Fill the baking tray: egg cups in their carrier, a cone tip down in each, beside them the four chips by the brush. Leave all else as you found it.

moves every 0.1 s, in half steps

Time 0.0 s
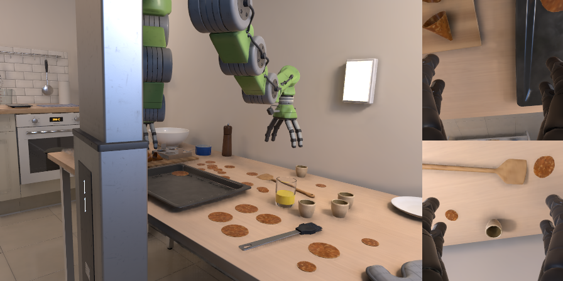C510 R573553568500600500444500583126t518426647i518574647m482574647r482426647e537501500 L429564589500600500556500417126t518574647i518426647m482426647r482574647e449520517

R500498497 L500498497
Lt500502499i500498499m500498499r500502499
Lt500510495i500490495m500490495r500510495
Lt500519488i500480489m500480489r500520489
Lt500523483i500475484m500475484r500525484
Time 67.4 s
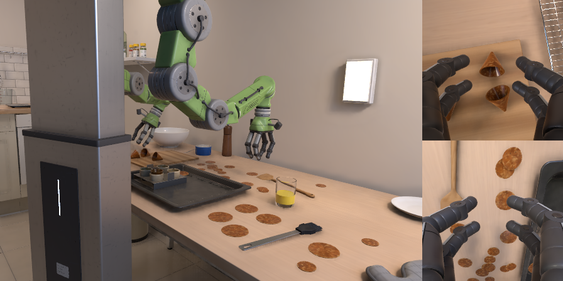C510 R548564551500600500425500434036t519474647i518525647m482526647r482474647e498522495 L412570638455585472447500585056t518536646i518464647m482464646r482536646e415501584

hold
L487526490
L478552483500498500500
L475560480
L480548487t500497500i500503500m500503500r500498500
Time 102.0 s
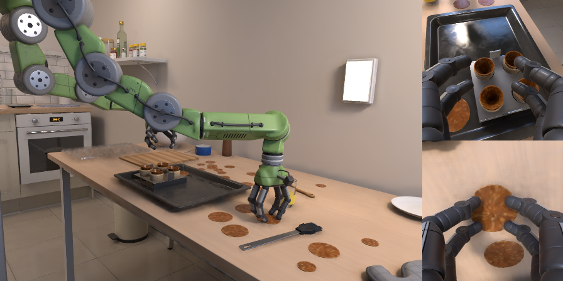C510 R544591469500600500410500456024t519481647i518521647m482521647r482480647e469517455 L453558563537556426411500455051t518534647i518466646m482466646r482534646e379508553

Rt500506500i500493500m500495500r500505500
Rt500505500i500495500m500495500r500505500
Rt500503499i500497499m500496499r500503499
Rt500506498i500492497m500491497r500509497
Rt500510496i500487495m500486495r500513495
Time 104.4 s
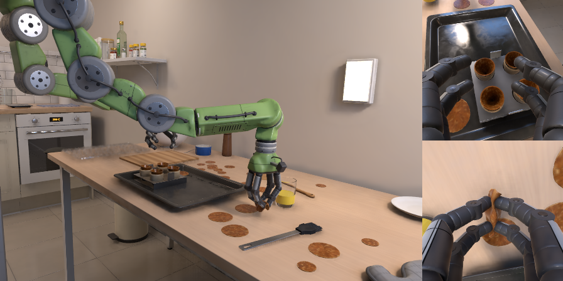C510 R538581476500600500410500456000t519493646i518509646m482508645r482492645e462519457 L454558563537556426411500455051t518534647i518466646m482466646r482534646e379508553

R412468607
R411482608
R410488610
R408494609
R408496609
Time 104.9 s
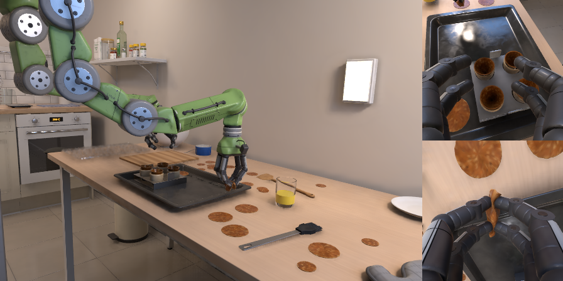C510 R515576504501600500410500456000t519493646i518508645m482508645r482492646e449523465 L454558563537556426411500455051t518534647i518466646m482466646r482534646e379508553

R408498609
R410500610
R412506607
R417512600
R434520578
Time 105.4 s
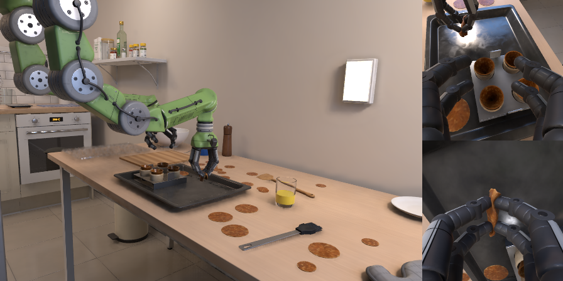C510 R493578531500600499410500456000t519493646i518508645m482508645r482492646e441524475 L453558563537556426411500455051t518534647i518466646m482466646r482534646e379508553

R455522551
R475516526
hold
R498500499
hold
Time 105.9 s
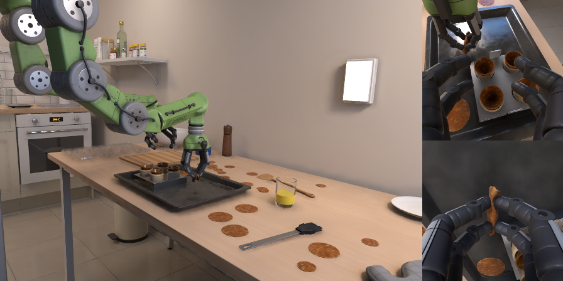C510 R487581539500600500410500456000t519493646i518508645m482508645r482492646e439525478 L453558563537556426411500455051t518534647i518466646m482466646r482534646e379508553

hold
hold
hold
R501500496
hold
hold
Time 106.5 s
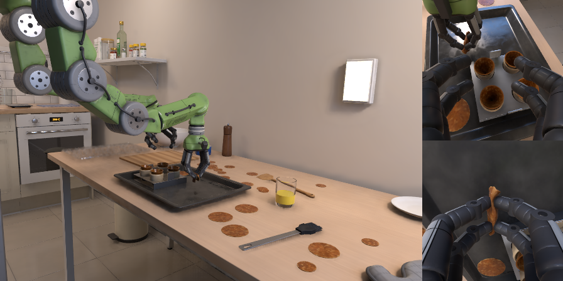C510 R487581539500600500410500456000t519493646i518508645m482508645r482492646e439525478 L453558563537556426411500455051t518534647i518466646m482466646r482534646e379508553

R498498499
hold
R498504499
R498520499500498500500
R498534499
R498532499
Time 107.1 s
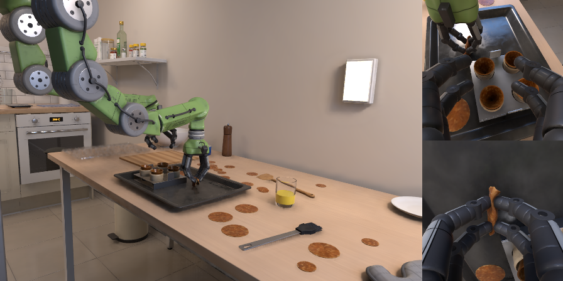C510 R487586539500600500411499455000t519493646i518508645m482508645r482492646e439526478 L453558563537556426411500455051t518534647i518466646m482466646r482534646e379508553

R500522500500500500500t500507497i500490496m500490496r500510496
R500514497t500497499i500500499m500500499r500500499
R500508497t500485501i500514501m500514501r500486501
Rt500479501i500520501m500520501r500479501
Rt500482501i500520501m500521501r500479501
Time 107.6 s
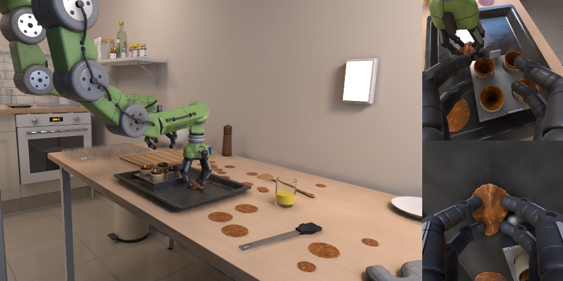C510 R487589539500600500411499455029t519477647i518521646m482521646r482479647e440526478 L453558563537556426411500455051t518534647i518466646m482466646r482534646e379508553

Rm500512501r500488501
Ri500505500m500505500r500495500
hold
hold
hold
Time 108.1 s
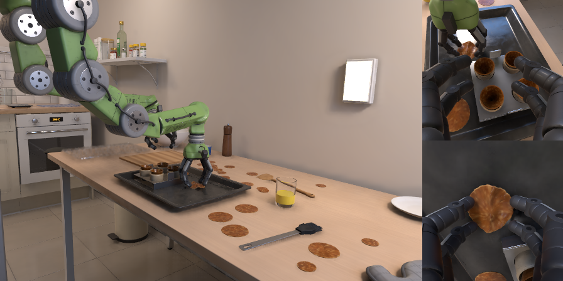C510 R487589539500600500411500455042t519471647i518529646m482529647r482471647e440526478 L453558563537556426411500455051t518534647i518466646m482466646r482534646e379508553

R500472497
R503448487t500503500i500498500m500497500r500503500
R515448448i500497499m500496499r500504499
R527468407t500506498i500491498m500491498r500509498
R535484380t500501500i500499500m500499500r500501500 L498498496
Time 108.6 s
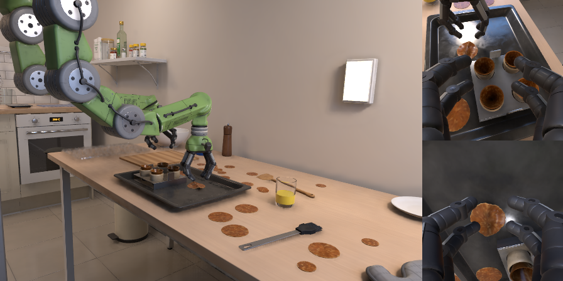C510 R491580526500600500411500455033t519475646i518524645m482524645r482476646e438527472 L453558563537556426411500455051t518534647i518466646m482466646r482534646e379508553

R538490373i500500501
R538496370m500503501
R539496371
R539496371
R539496371
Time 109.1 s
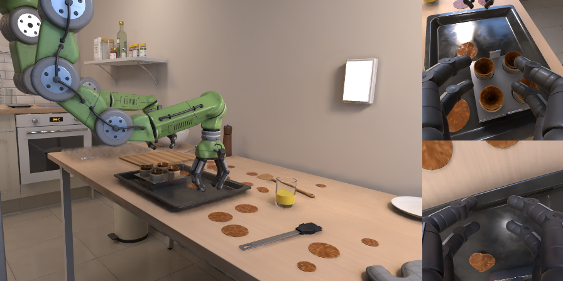C510 R501579493499600501411500455036t519474647i518526647m482526646r482474647e435529457 L453558563537556426411500455051t518534647i518466646m482466646r482534646e379508553

R537496374
R533494382
R527496407
R519498436
R509498466
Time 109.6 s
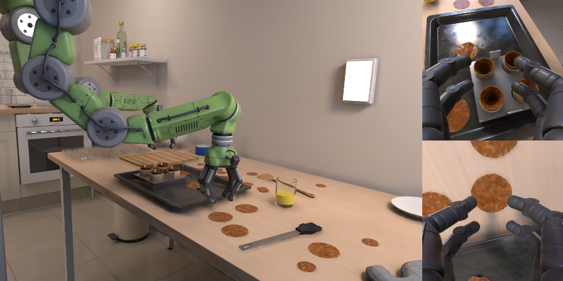C510 R508578470499600500411499455036t519474647i518526647m482526646r482474647e435528451 L453558563537556426411500455051t518534647i518466646m482466646r482534646e379508553

hold
R498498499498500499500
hold
R498502499
R500522500
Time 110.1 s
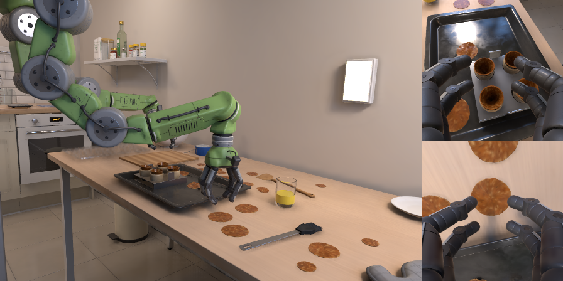C510 R509579469500600499411500455036t519474647i518526647m482526646r482474647e435528450 L453558563537556426411500455051t518534647i518466646m482466646r482534646e379508553

R502544501501500498500
R501550498
R500544497
R498534499
R497524500
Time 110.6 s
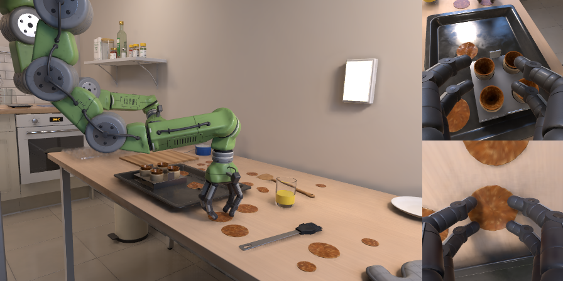C510 R509590470500600500411500455036t519474647i518526647m482526646r482474647e434531450 L454558563537556426411500455051t518534647i518466646m482466646r482534646e379508553

R497512500
hold
R498506499
Rt500503500i500498500m500498500r500502500
Rt500508500i500492500m500492500r500508500
Rt500512500i500489500m500489500r500512500
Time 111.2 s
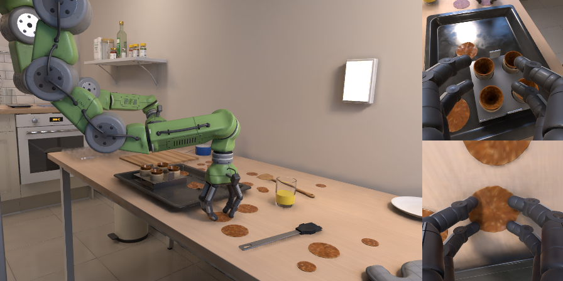C510 R509591470500600500411500455033t519477647i518526646m482525646r482476646e435532450 L453558563537556426411500455051t518534647i518466646m482466646r482534646e379508553

Rt500512500i500489500m500489500r500512500
Rt500505500i500489500m500490500r500510500
Rt500504500i500495500m500496500r500505500
Ri500495500m500495500r500504500
Rt500503499i500498499m500498499r500503499
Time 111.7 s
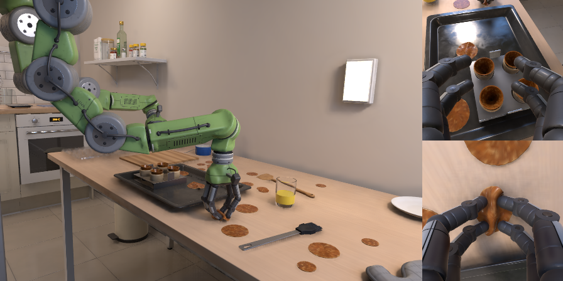C510 R509591470501600500411501455011t519487647i518514646m482514646r482487647e434532450 L453558563537556426411500455051t518534647i518466646m482466646r482534646e379508553

Rt500506498i500492497m500492497r500508497
Rt500510496i500488495m500488495r500513495
Ri500488495m500488495r500512495
Ri500492497
Ri500492497m500491497
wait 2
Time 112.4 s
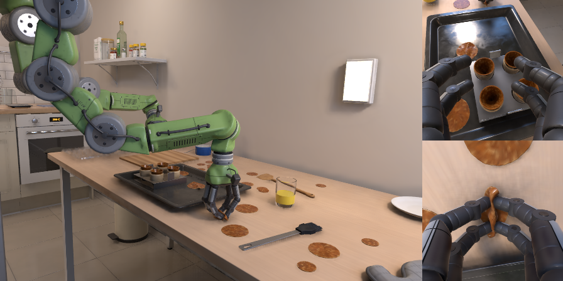C510 R509591470501600500411501455000t519492645i518508644m482508645r482493645e434532450 L453558563537556426411500455051t518534647i518466646m482466646r482534646e379508553

R494478501
R489454507t500506497
R472438536m500491496r500510496
R449440566
R431454589
